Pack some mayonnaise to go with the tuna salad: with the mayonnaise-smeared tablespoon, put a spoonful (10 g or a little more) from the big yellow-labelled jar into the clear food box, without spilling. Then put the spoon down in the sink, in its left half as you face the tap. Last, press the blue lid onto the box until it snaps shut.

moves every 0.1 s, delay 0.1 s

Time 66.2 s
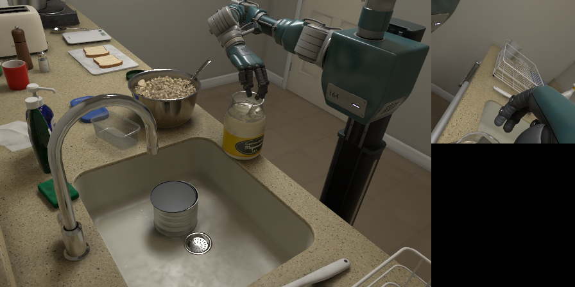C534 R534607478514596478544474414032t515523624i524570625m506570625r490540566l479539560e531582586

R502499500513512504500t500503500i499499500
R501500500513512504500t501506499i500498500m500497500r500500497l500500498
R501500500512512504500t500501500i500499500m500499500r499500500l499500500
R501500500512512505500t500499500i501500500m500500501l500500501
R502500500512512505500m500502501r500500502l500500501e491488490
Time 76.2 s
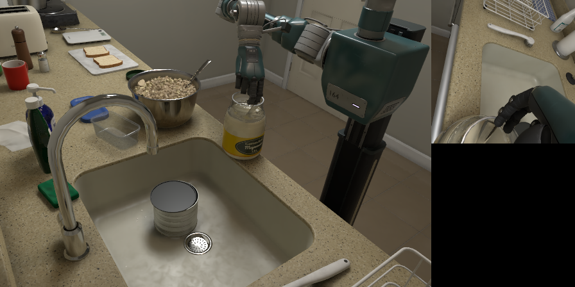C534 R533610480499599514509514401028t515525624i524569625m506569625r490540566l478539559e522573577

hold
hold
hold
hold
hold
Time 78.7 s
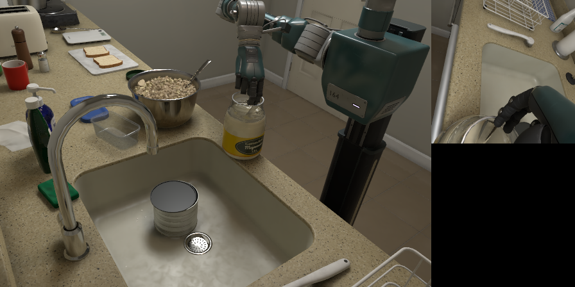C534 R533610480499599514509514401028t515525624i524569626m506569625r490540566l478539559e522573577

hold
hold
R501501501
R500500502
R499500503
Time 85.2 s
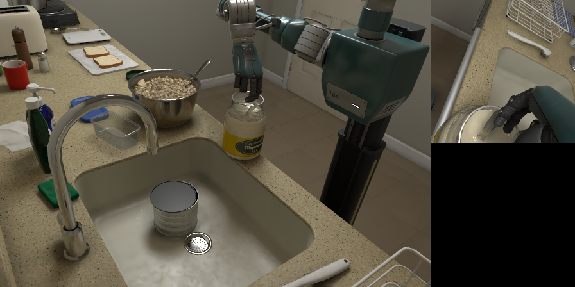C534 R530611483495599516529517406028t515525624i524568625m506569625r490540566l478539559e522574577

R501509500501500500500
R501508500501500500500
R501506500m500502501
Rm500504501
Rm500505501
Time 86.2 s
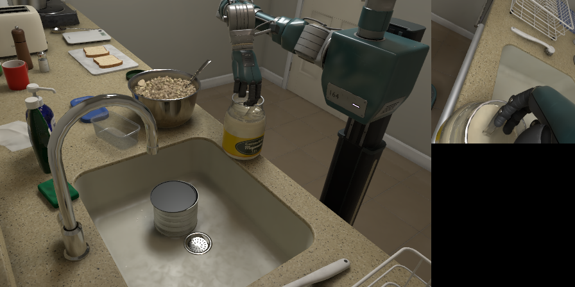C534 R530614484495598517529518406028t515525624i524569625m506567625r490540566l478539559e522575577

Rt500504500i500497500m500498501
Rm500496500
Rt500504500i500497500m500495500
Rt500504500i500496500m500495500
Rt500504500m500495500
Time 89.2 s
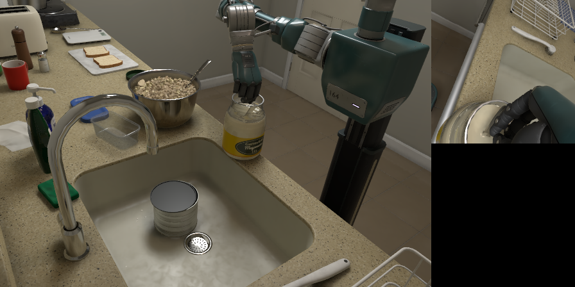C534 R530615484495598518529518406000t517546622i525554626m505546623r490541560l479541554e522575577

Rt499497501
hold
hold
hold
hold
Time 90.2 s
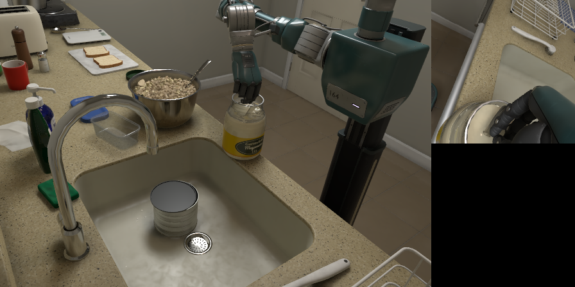C534 R530615484495598518529518406000t516544622i525553625m504549625r490541560l479541555e522575577

Rt499499500
hold
Rm501501500
Rm501500500
hold
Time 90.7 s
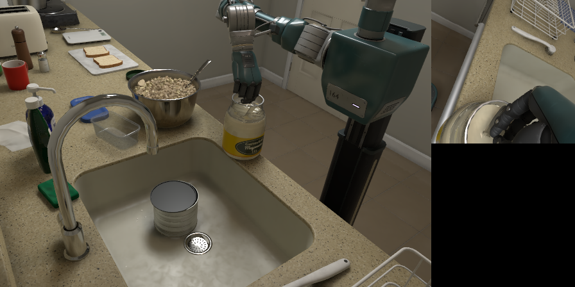C534 R530615484495598518529518406000t516544622i524553625m505549625r490541560l479541555e522575577

hold
hold
hold
hold
hold
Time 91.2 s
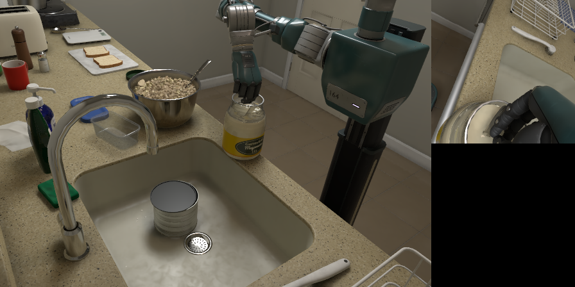C534 R530615484495598518529518406000t516544622i524553625m505549625r490541560l479541555e522575577

hold
hold
hold
hold
hold
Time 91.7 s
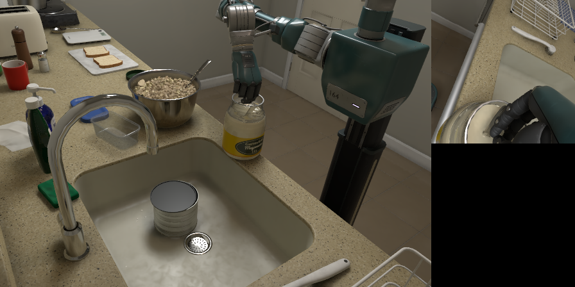C534 R530615484495598518529518406000t516544622i524553625m505549625r490541560l479541555e522575577

hold
hold
hold
R502496499t500497501i500501501m500503501
R502492499t499484503i501513502m500515503r500500502l500500502e502494500
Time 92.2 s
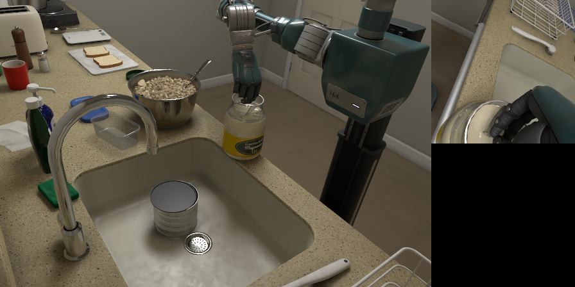C534 R530614484495598518529518406000t516544622i524553625m505549625r490541560l479541555e522575577

R502487499t499467502i502526501m500535503r500501503e501494499
R502484498t499464501i501530500m500535500r500500504e500495499
R502485497499499499500i499520499m500524498r500500502l500500502
R502487497497497498500t500488499i498513499m500511498r500500502
R502492496494495497500r500499501
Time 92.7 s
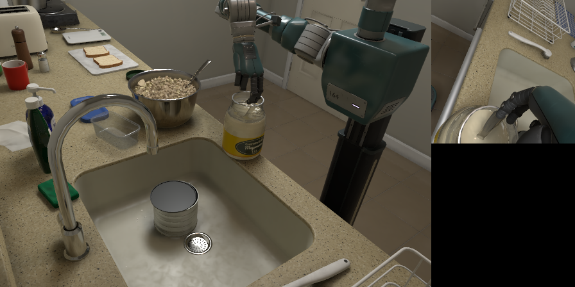C534 R530607483496599516531516406065t515506624i524584626m505587626r490541564l478540557e521572576

R501496495491493496500
R501498495490492495500m501500499r500499501l500499501
R502498494490491494500t500500501
R502498494490492494500
R501499494489492494500l501500501
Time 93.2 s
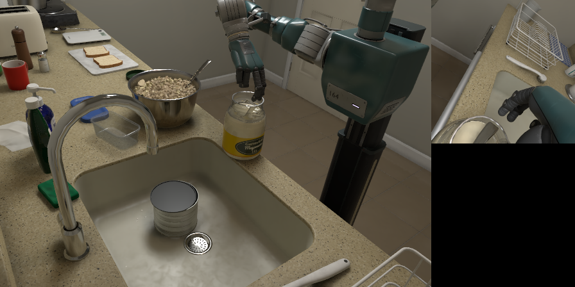C534 R531606479504600499545497411068t515505624i524588626m506588625r490540566l478540559e523575579

R501499494489491495500t500501500l501500501
R501498494490491495500
R502498494490492494500
R501499494490492494500
R501499494490492495500
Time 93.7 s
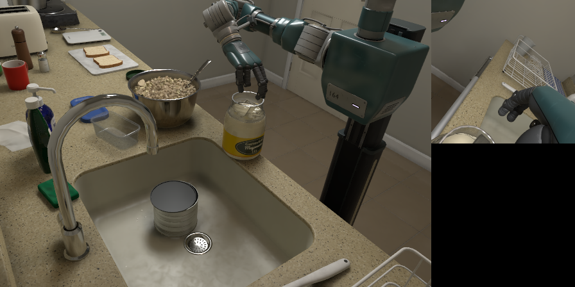C534 R531605476517597481557475422067t515506625i524588626m506588625r490540566l479540560e524578580

R501499494490492495500
R502500496492494496500
R502502497495496497500
R502504498
R502505499499499499500
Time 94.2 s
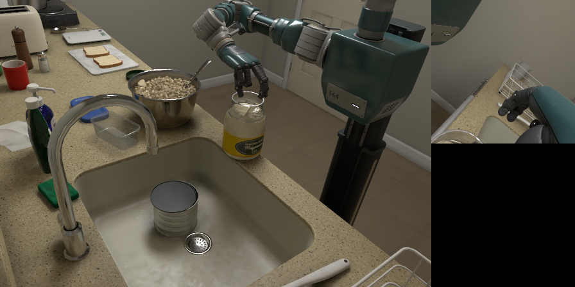C534 R531606473525593472562463431067t515506625i524588626m506588625r490540566l479540560e523579579

R501504500
R501502500
hold
hold
hold
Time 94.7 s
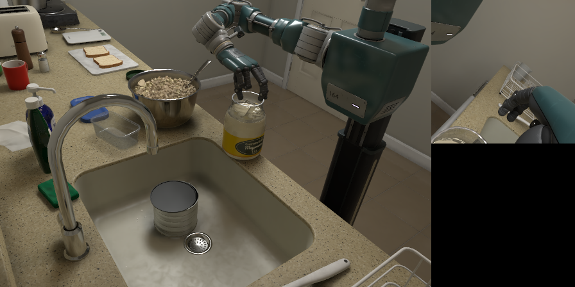C534 R531607473526592472562462431067t515506625i524588626m506588625r490540566l479540560e523579579

hold
hold
hold
hold
hold
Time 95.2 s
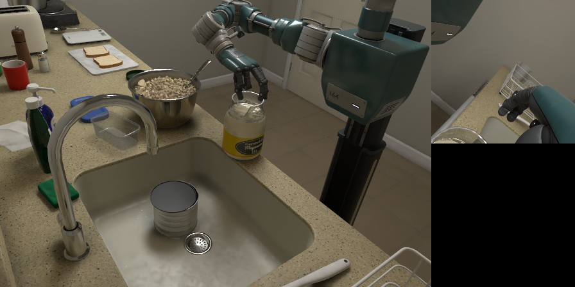C534 R531607473526592472562462431067t515506625i524588626m506588625r490540566l479540560e523579579

R503504498
R504508496
R504510495
R504511494
R505511495
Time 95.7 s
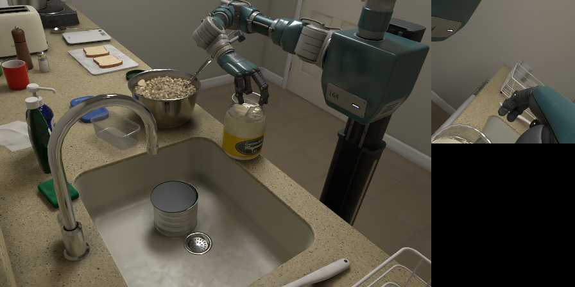C534 R532611472526592472562462431067t515506625i524588626m506588625r490540566l479540560e522579578

R506510495
R505509496
R505509496
R505508497
R505507497
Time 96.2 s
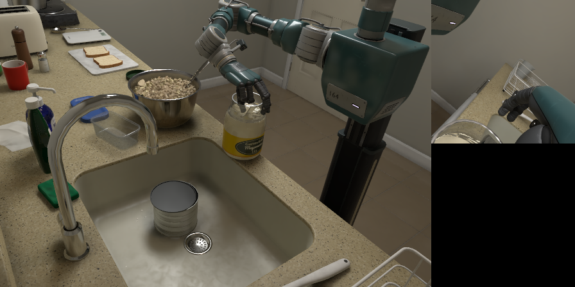C534 R534616470526592472562462431067t515506625i524588626m506588625r490540566l479540560e521580577

R505504500
R506500502
R506498503
R506498504
R506499504
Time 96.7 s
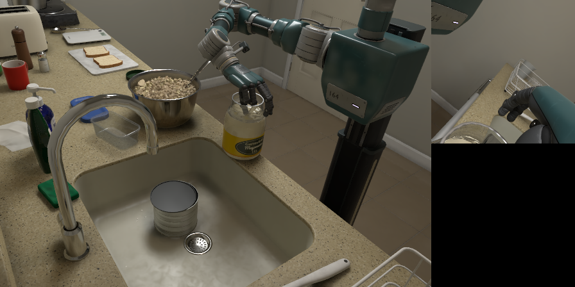C534 R536617471525593472562462431067t515506625i524588626m506588625r490540566l479540560e522581578

R506499504
R505498505
R504498506
R504498505t501500500
R504498505
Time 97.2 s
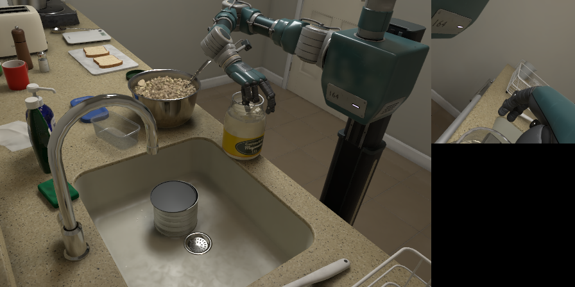C534 R538616474525593472562462431067t514506624i524588626m506588625r490540566l479540560e525581581

R504498504
R504499504
hold
hold
hold
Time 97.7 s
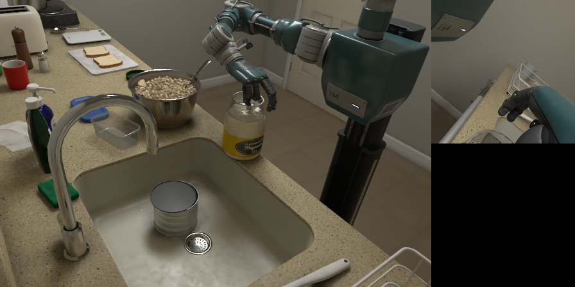C534 R539616475525593472562462431068t514505624i524588626m506588625r490540566l479540560e527582582

hold
hold
R500495501t501501500m500499500
R498491503t501507500i500494500m500493500
R496487504t500512500i500489500m500488500
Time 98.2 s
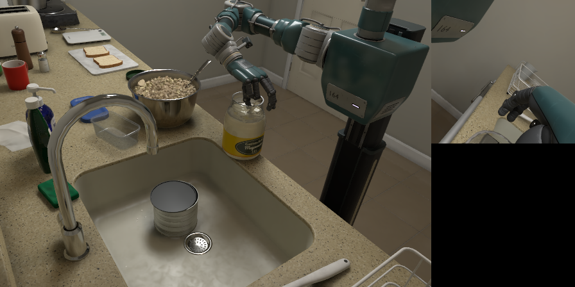C534 R538614476526592472562462431065t515507624i524587626m506587625r490540566l479540560e527582583

R495485505500500501500t500512500i500489500m500488500
R496485504501500501500t500511500i500489500m500488500
R497487502503502502500t500510500i500494500m500495500
R500493497508505505500t500502500i500494500m500495500
R503498493512507508500t500503500i500496500m500497500
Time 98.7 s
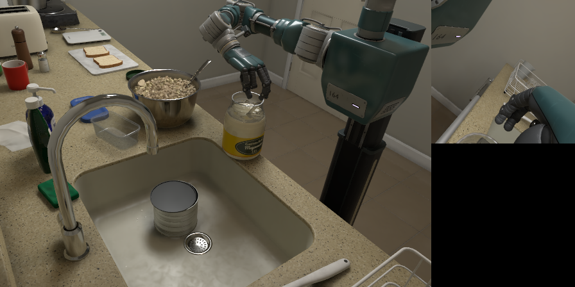C534 R535608478521595476561468427034t515523625i524572626m506572625r490540566l479540560e527580582

R505500491514509509500m500498500e491487490
R506501490514509510500t501510498i499494499m500495499r500500498l500500498e488486489
R505501490514509510500t500501500i500498500m500499500r500500501l500499500
R505502491514509509500t499500500i500501500r500500501
R504501492512508508500t499497501i501502500r500500501
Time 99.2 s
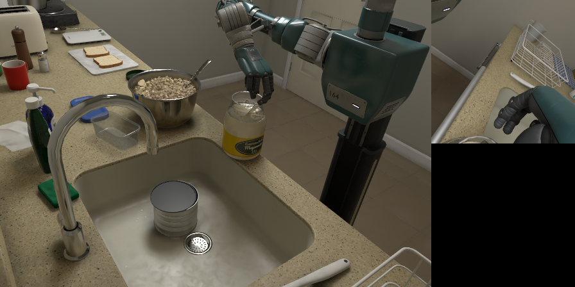C534 R536608474502600499551498414027t515526624i523567625m506568625r490540566l479539559e519573574

R504501494509507507500
R503500496505504504500
hold
hold
hold
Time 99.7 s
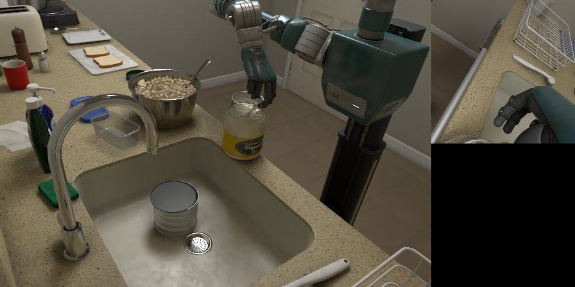C534 R537609472496600508545509411029t515525625i524568625m506569625r490540566l479539559e516569569

hold
hold
hold
hold
hold
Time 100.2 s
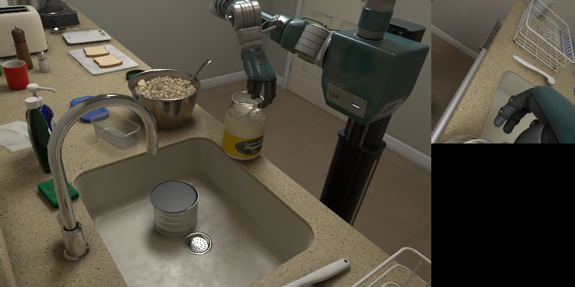C534 R537609472496600507545508411029t515525625i524568625m506569625r490540566l479539559e516569569

hold
hold
hold
hold
hold
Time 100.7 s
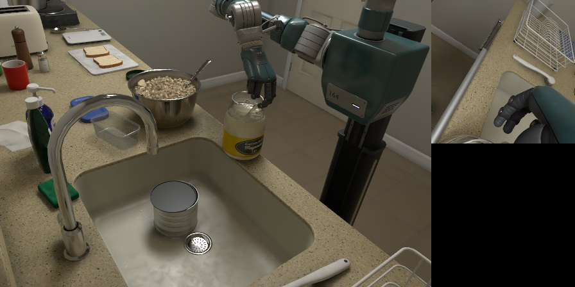C534 R537609472496600507545508411029t515525625i524568625m506569625r490540566l479539559e516569569

hold
hold
hold
hold
hold
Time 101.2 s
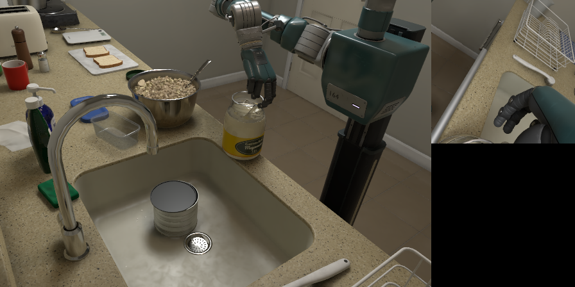C534 R537609472496600507545508411029t515525625i524568625m506569625r490540566l479539559e516569569

hold
hold
hold
hold
hold
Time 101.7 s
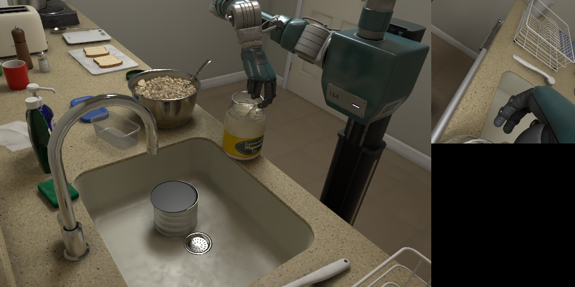C534 R537609472496600507545508411029t515525625i524568625m506569625r490540566l479539559e516569569

hold
hold
hold
hold
hold
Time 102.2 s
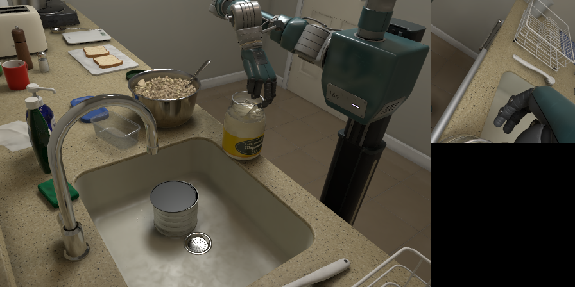C534 R537609472496600507545508411029t515525625i524568625m506569625r490540566l479539559e516569569

hold
hold
hold
hold
hold
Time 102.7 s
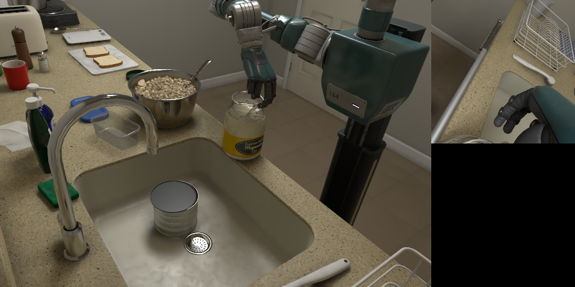C534 R537609472496600507545508411029t515525625i524568625m506569625r490540566l479539559e516569569

hold
hold
hold
hold
hold
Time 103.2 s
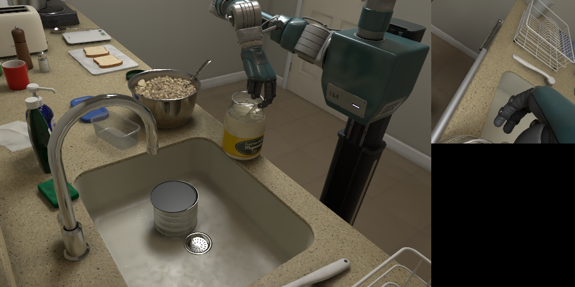C534 R537609472496600507545508411029t515525625i524568625m506569625r490540566l479539559e516569569

hold
hold
R501499500498497498500t500498500i500503500m500503500
R500499501496495497500t500492500i500508500m500508500
R499498502494493496500t500487500i500513500m500513500
